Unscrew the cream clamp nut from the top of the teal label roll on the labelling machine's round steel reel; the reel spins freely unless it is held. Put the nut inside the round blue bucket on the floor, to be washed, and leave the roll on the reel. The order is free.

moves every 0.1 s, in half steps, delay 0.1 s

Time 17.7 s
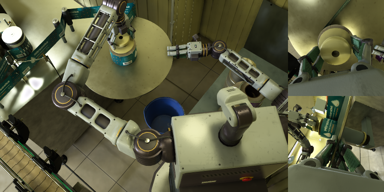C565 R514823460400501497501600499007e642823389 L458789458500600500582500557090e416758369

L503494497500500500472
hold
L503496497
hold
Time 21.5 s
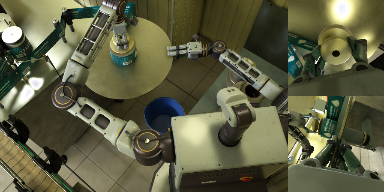C565 R514823460400501497501600499007e642823389 L458788458500600501525501403076e416758369

hold
hold
hold
hold
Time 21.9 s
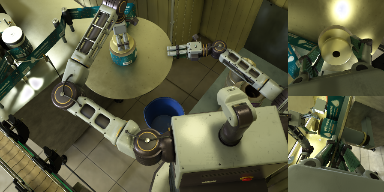C565 R514823460400501497501600499007e642823389 L458788458500600500525500403090e416758369

L503496497500516500500
L503496497500546500500
L503496497500572500500
L503496497500580500500
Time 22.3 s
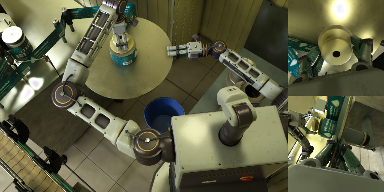C565 R514823460400501497501600499007e642823389 L458789458500600500510500400090e416758369

L503496497500580500500
Re492504500 L503496497500580500500e505496505
L503496497500582500500
L503494497500580500500
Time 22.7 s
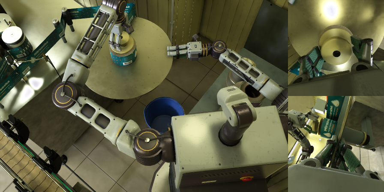C565 R514823460400501497501600499007e642823389 L458789458500600500451500413090e416758369

L503494497500580500500
L503496497502580500500
Re492504500 L503496497500582500500e503496505
L503496497500582500500
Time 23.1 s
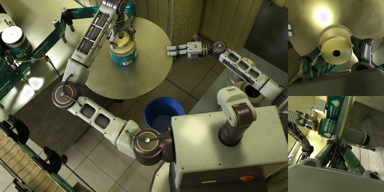C565 R514823460400501497501600499007e642823388 L458789458500600500410500456090e416758369

L503494497500580500500
L503496497500580500500
L503496497500580500500
L503496497500580500500
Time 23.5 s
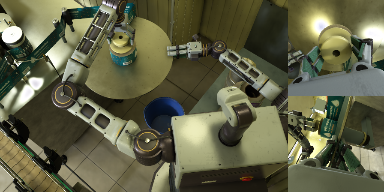C565 R514823460400501497501600499007e642823388 L458789458500600500401500516090e416758369

Re492504500 L503494497500580500500e505496505
L503496497500580500500
L503496497500580500500
L505496497500582500500
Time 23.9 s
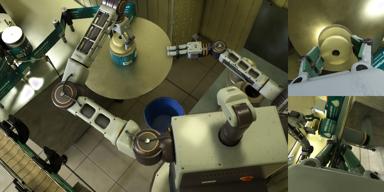C565 R514823460400501497501600499007e642824388 L458789458500600500428500570090e416758369

L503494497500582500500
Re492504500 L503496497500580500500e503496505
L503496497500580500500
L503494497500580500500
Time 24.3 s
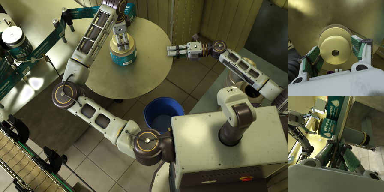C565 R514823460400501497501600499007e642824388 L458789458500600499481501598090e416758369

L503496497500580500500
L503496497500580500500
L503496497500580500500
Re492504500 L503496497500580500500e503496505
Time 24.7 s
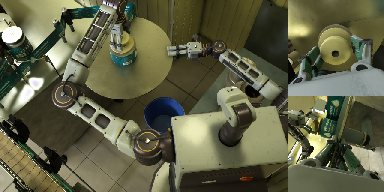C565 R514823460400501497501600499007e642824388 L458789458500600499541501591090e417758369

Re497498505 L503496497500580500500
L503494497500554500500
L503496497500520500500
L503496497
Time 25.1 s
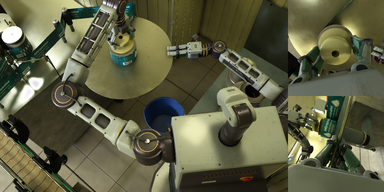C565 R514823460400501497501600499007e642823389 L458788458500600500581501558090e416757369

L503496497500500500472
hold
hold
L505496497
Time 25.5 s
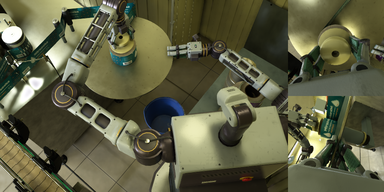C565 R514823460400501497501600499007e642823389 L458788458500600499582501557077e416757369

L505496497502498499500
L505496497502472500500
L505496497502440500500
L505496497502422500500
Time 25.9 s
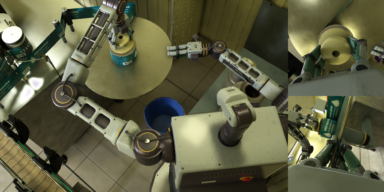C565 R514823460400501497501600499007e642823389 L458788458500600499577501563076e416758369

L505496497502418500500
L505496497502420500500e505498505
L505496497502420500500
L505496497502418500500
